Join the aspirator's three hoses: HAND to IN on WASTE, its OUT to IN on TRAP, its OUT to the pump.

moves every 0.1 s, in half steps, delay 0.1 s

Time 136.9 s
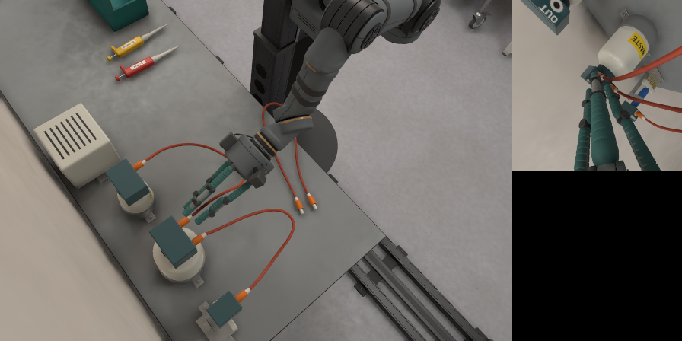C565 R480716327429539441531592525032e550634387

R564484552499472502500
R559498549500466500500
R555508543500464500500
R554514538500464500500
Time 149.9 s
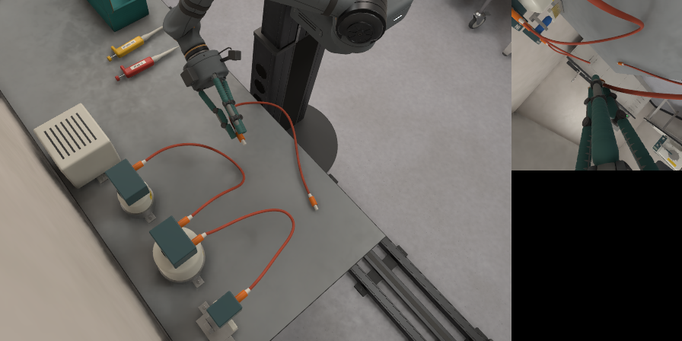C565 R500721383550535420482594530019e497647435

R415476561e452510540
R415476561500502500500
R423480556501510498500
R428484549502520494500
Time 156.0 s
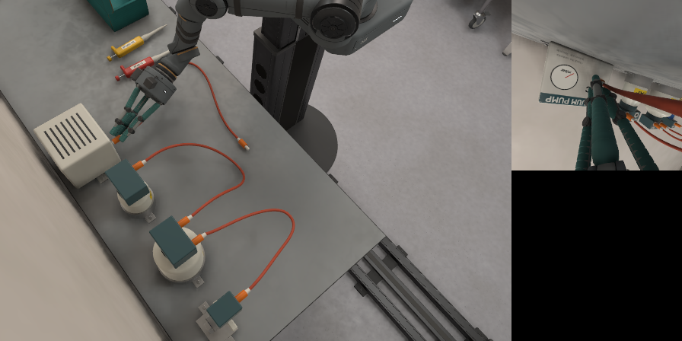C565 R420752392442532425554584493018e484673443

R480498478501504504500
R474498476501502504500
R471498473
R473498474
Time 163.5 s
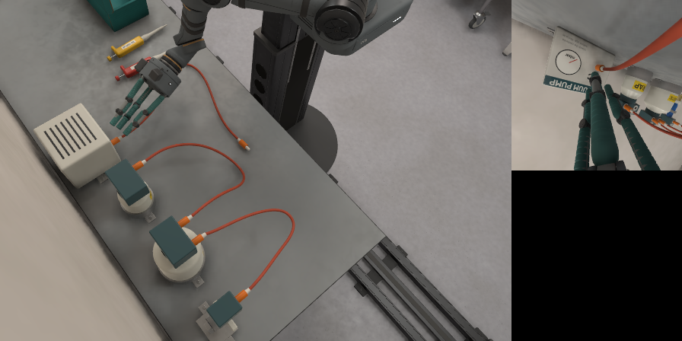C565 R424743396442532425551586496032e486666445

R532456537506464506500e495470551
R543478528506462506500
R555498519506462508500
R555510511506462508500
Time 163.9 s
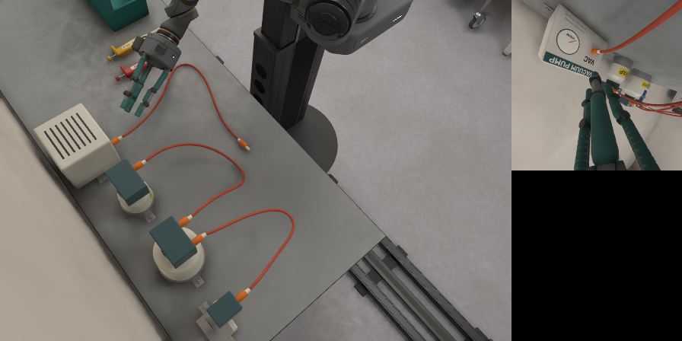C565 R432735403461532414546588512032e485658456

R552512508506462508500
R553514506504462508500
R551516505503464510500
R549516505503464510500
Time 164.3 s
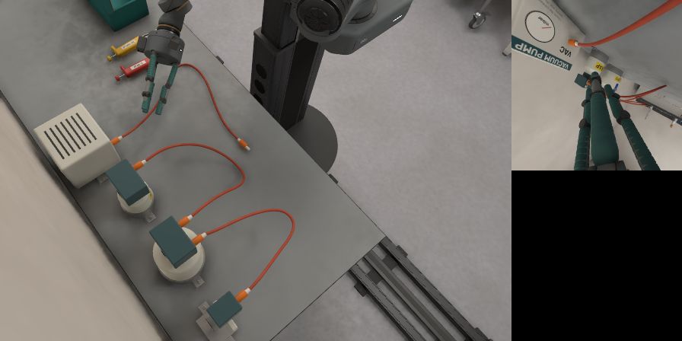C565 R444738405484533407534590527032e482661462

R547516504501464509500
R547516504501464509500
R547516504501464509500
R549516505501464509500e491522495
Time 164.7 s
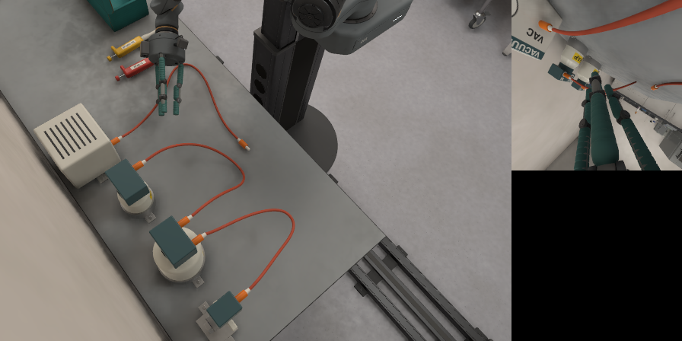C565 R455741406507534406519592535032e478665463

R549516505500464511500
R549514505499464510500
R549516505497464509500
R551518505497464508500
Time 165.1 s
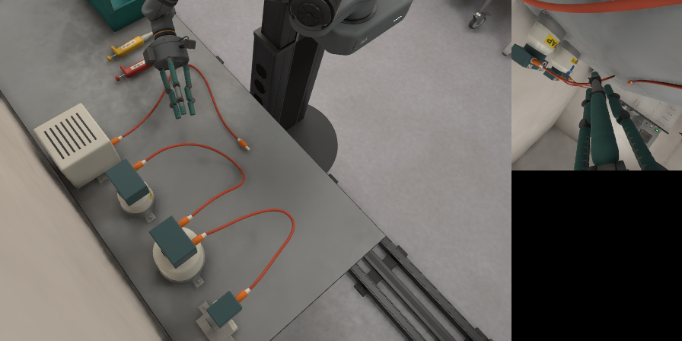C565 R466744408530535411501593537032e476670462

R557518505497464508500
R559518506497464509500
R564520506497464509500
R571524502497464509500e510522465
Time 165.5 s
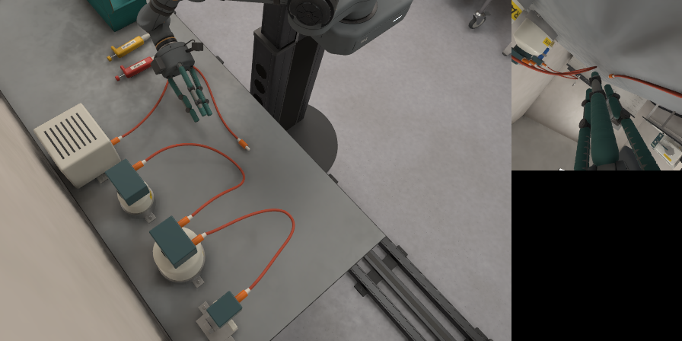C565 R478748409551535421485594532032e474674458

R575526497495468507500e517520464
R570524489497480503500e526512469
R555520483
R534514482
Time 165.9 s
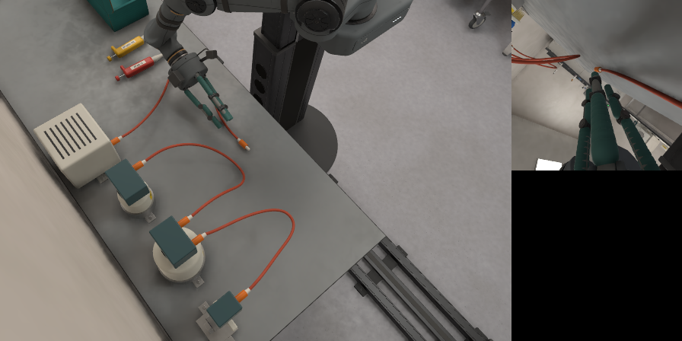C565 R494754408563535431476594525032e477678451

R518508485
R507504492
hold
hold
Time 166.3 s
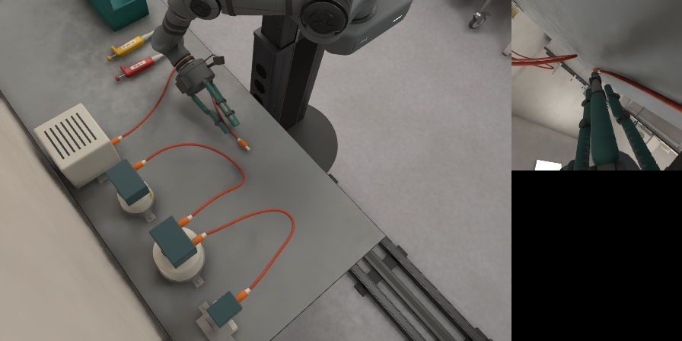C565 R498755405564535431476594526032e480679449

R509504486498502499500
R520510469497502497500
R529518459497502497500
R531522460497502497496
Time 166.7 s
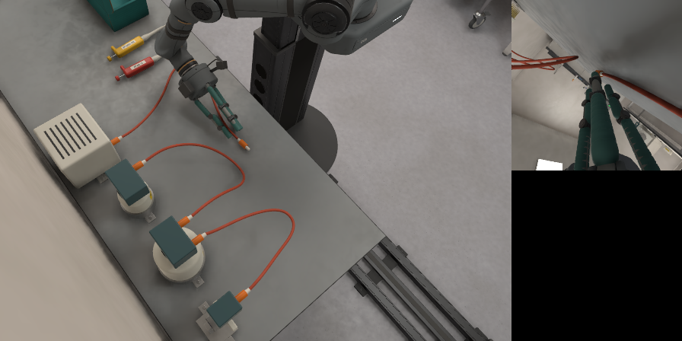C565 R501757401563533430478594524032e481680447

R521522469
R512518483
R505512493
R501508496500500500472
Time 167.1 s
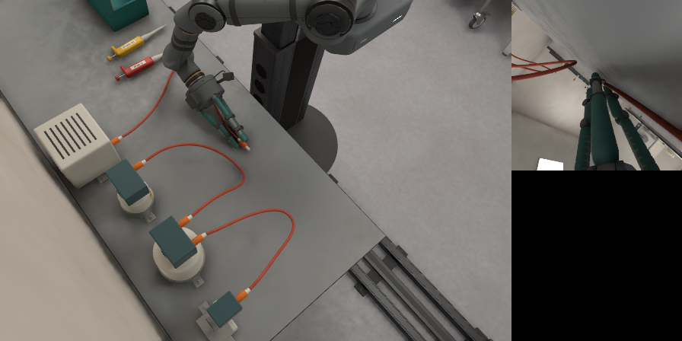C565 R505760396563531429479595523028e482684443

hold
hold
hold
R499504496
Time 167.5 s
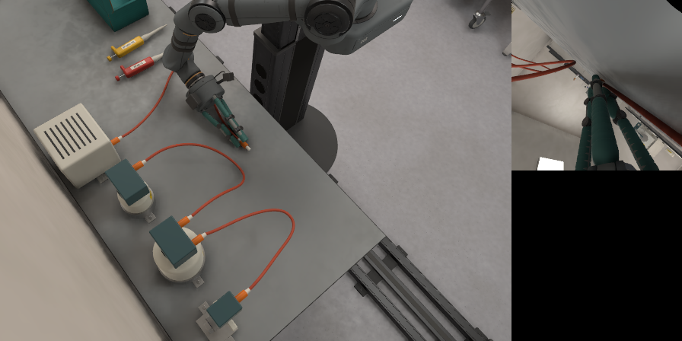C565 R505761396564531429480595523019e482685443

hold
hold
hold
hold
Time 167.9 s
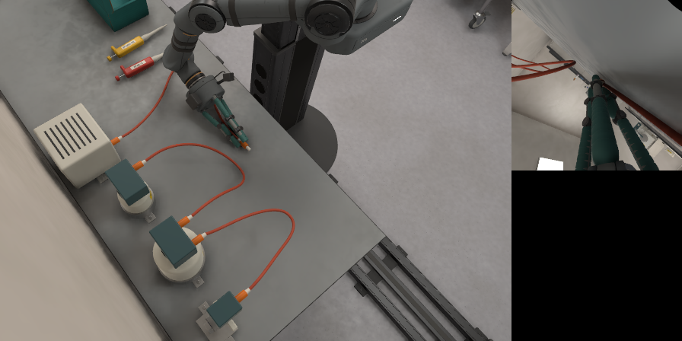C565 R505761396564531429480595523019e482685443

hold
hold
hold
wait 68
R499482497502502501500
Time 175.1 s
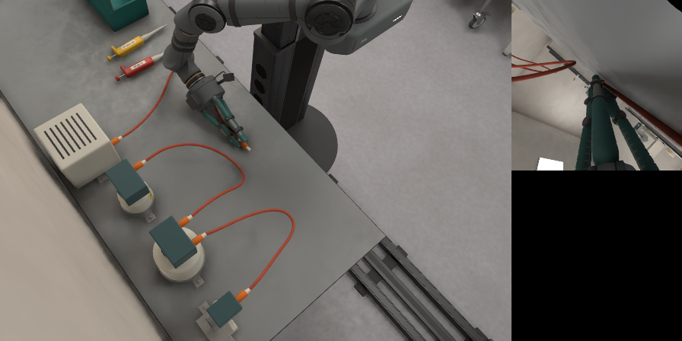C565 R505761396564531429480595523018e482685443

R497456497502506501500e513452500
R495434496501518503500
R492426493499530502500
R488428492500536500500
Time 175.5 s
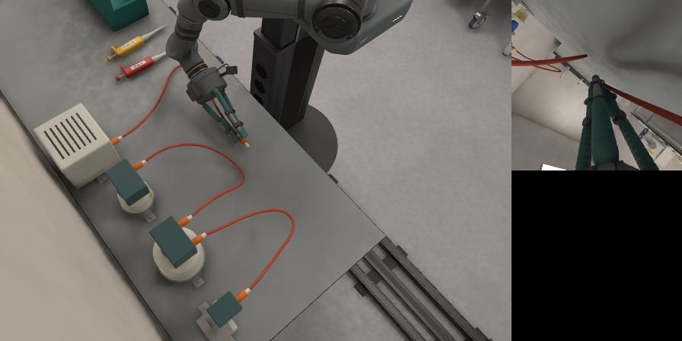C565 R504751395555533424480594527018e485675444

R485436488500536500500
R483442488500534500500
R485444488500534500500
R485448488500536500500
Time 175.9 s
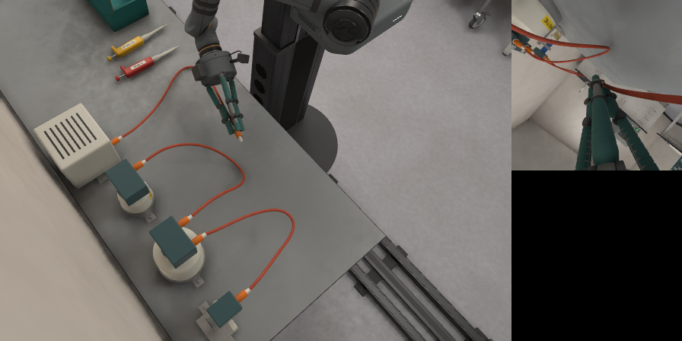C565 R501737392532535412488594532018e494657450

R485450488500536500500e554446509
R485450488500534500500
R487452489502534501500
R483454488500536500500
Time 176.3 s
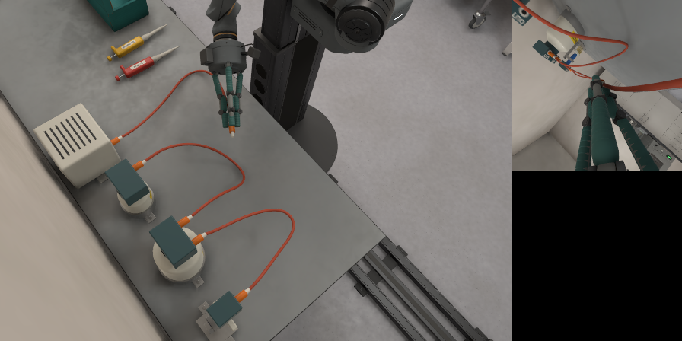C565 R497726390507536407497593536018e505644452

R482456485500536500500
R478460479501536498500
R473466475501536498500
R467478473502536501500e520468467
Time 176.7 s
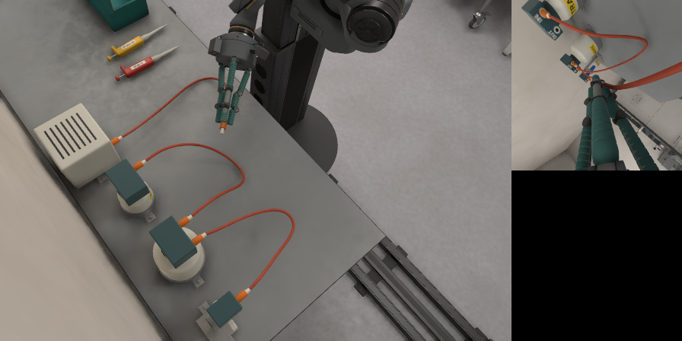C565 R493716386481537409508593537018e515631449

R462490470502536501500e508480458
R458504468500536500500e502498452
R459514466500536500500e505512443
R461524467500536500500
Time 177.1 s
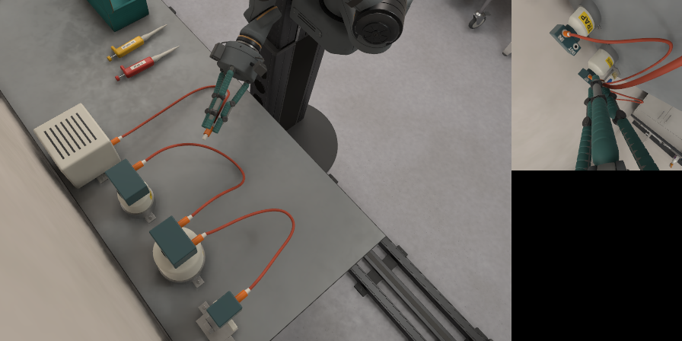C565 R484715379457539418518592535018e519627440

R461532467503538499500
R457536466503538499500
R452538462500536500500
R445540453500530500500
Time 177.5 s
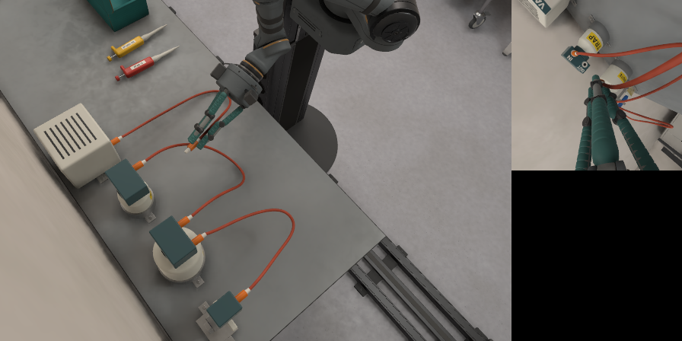C565 R475723372438541433528591530018e520632424

R436538448500522500500
R441526451500512500500
R451514459
R466504471
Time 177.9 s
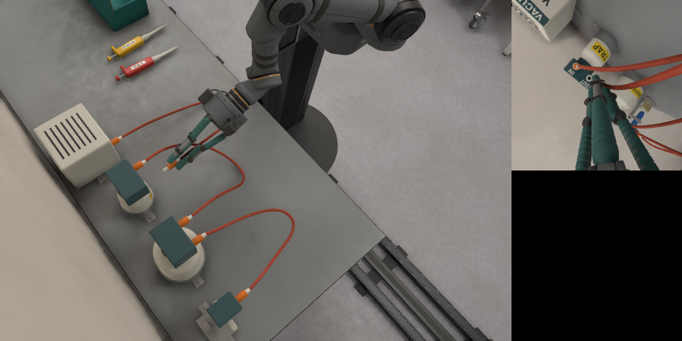C565 R463730362429541443532591526018e521640407

R479500482500500500500
R491498490
R498500495
hold
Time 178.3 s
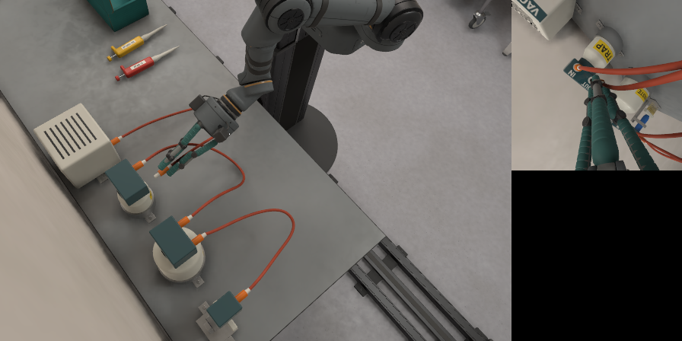C565 R459730359429542443532591526018e520641404

hold
hold
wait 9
R488494487
R480490474
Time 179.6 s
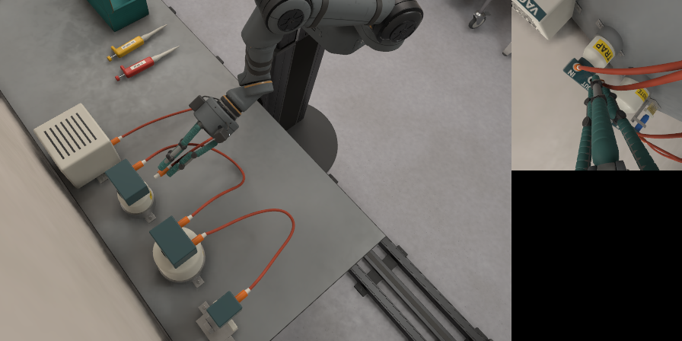C565 R459730358429541443532591526018e520641404

R479494476
R484498486
R488498492
R490498492
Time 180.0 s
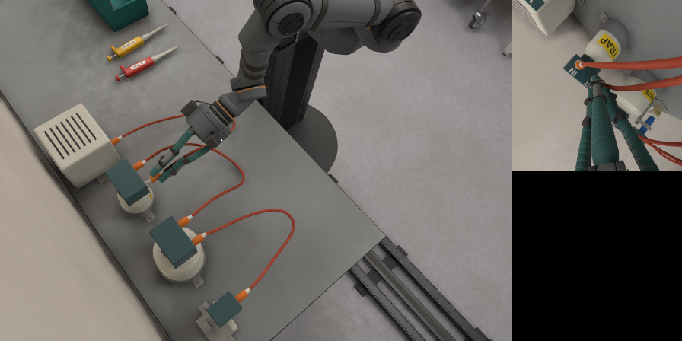C565 R454729354429541443532591526018e520641401

R488500492
R488498492
hold
R494498494
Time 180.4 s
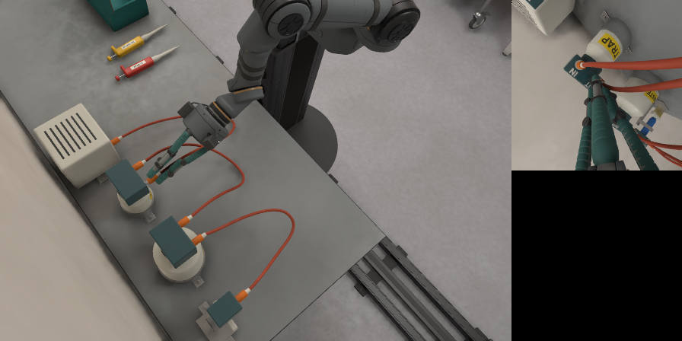C565 R453729353429542443533591527018e519641400

hold
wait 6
R494498494489500513500
R494500494481502523500
R489496490487500519500
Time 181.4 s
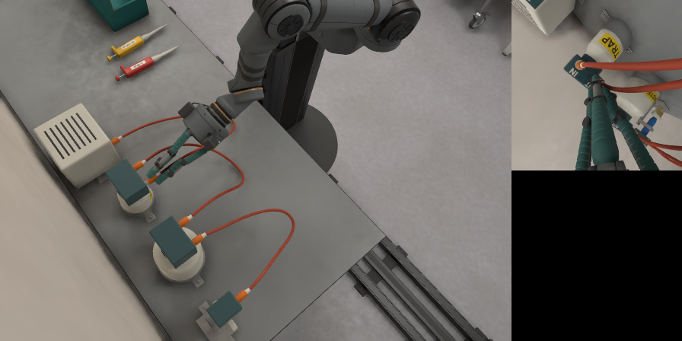C565 R453730353428538442530592524018e519644401

R482492485497500509500
R477488481498498506500
R472488477495498507500
R467486473495498509500
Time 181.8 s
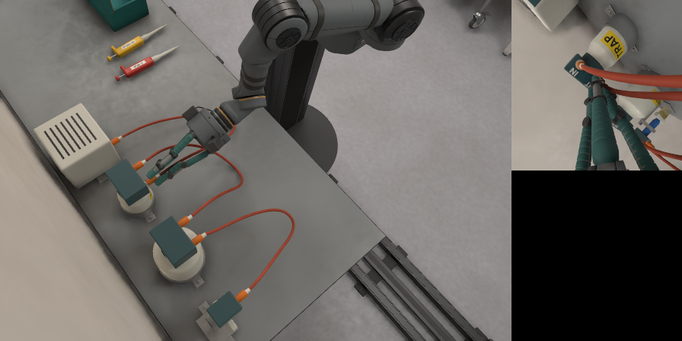C565 R453730352425531441524595519018e519650400

R463486472
R466488475
hold
hold
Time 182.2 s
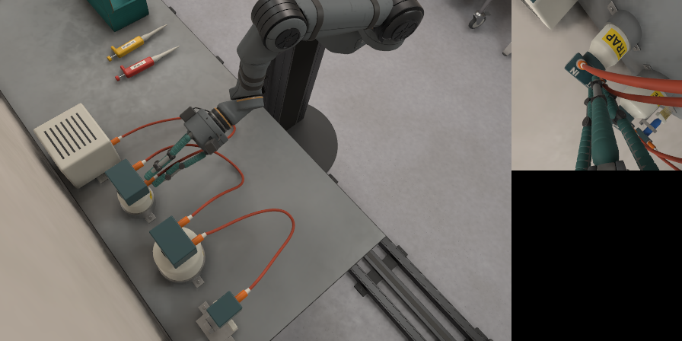C565 R451730351426530440523595519018e518650400

hold
R483494488498500506500
R495498496499500502500
R502500501
R503500503500500500500
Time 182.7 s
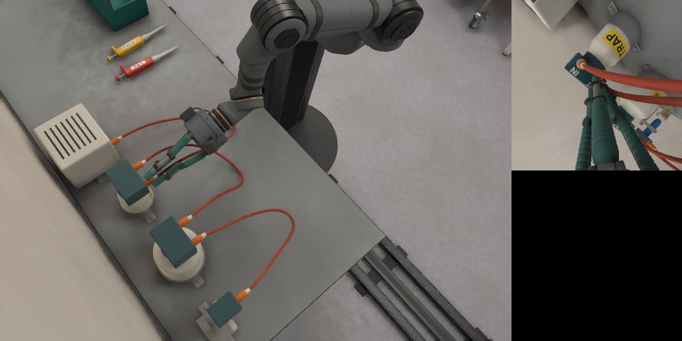C565 R451730351425530440523595519018e519650400

R505500504
hold
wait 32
R502500501500500500514
R502498501
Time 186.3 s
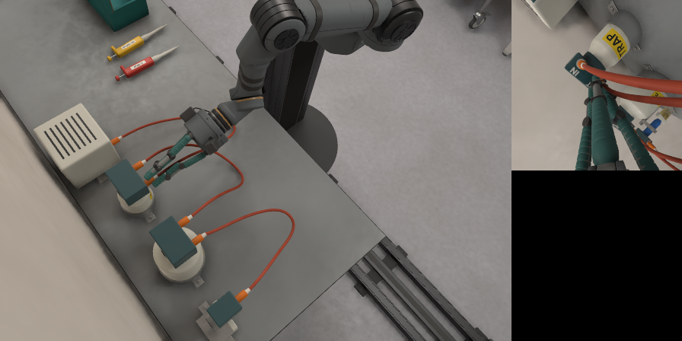C565 R451730351425530440523596519018e519650400

R510486508
R518472515500500500508
R528450523
R532432528501500498521
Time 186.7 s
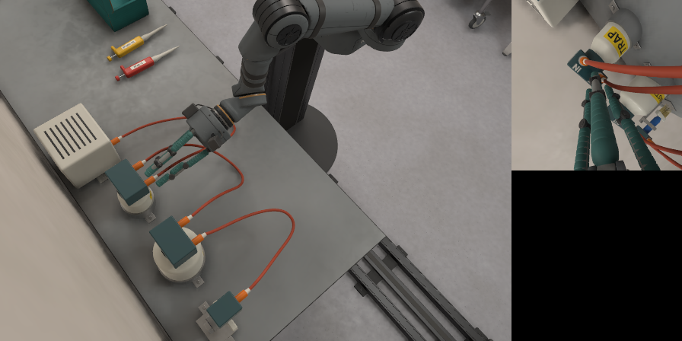C565 R453727353425530440523596519033e520647401

R531422526504500495500
R528420523507500492540
R525420519508500488538
R521420518508500488538e552400521
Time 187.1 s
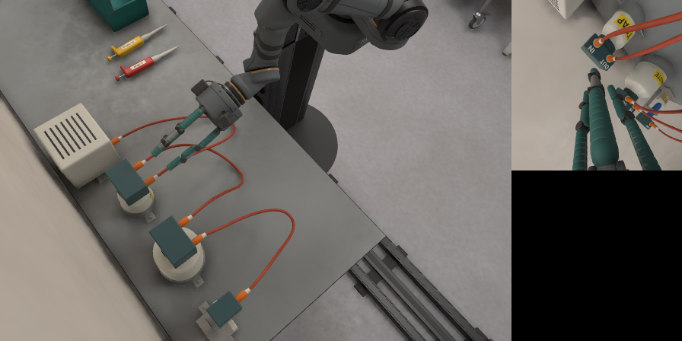C565 R460710358426534441526594522052e529628407

R518434515505500491500
R513450511504500495500
R508466507503500497500
R505478504
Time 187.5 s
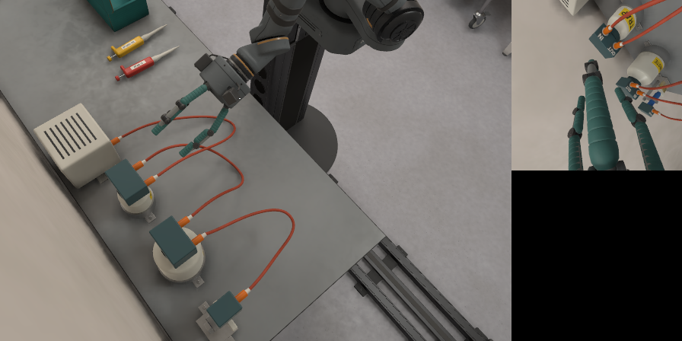C565 R464696362429541443532591526087e539611411

R502490501
hold
hold
hold
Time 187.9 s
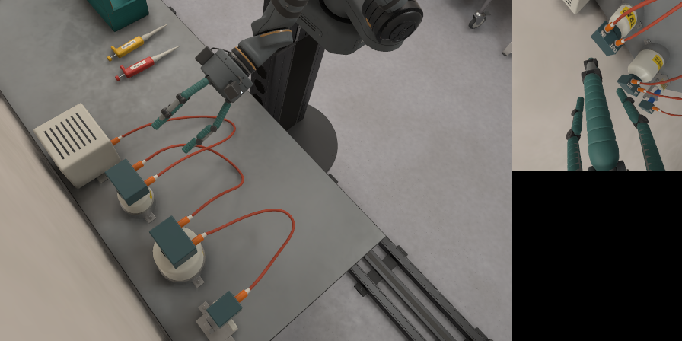C565 R465693362429542444533591526090e542608412

hold
hold
hold
hold
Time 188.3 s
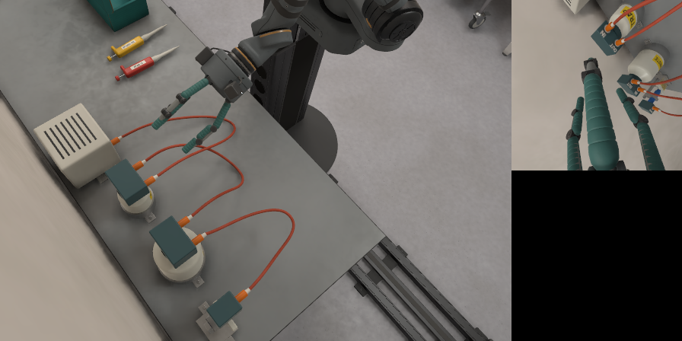C565 R465693362429542444533591526090e542608412

hold
hold
hold
hold
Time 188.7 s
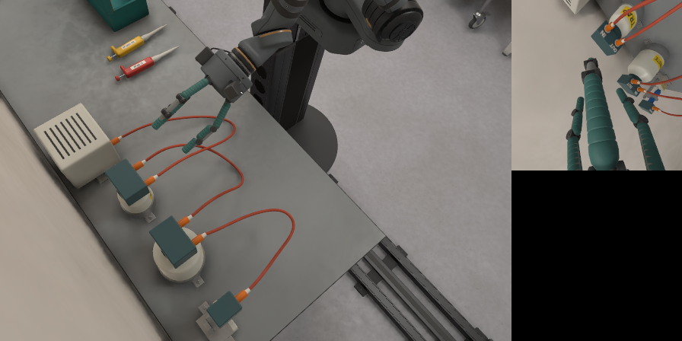C565 R465693362429542444533591526090e542608412

done
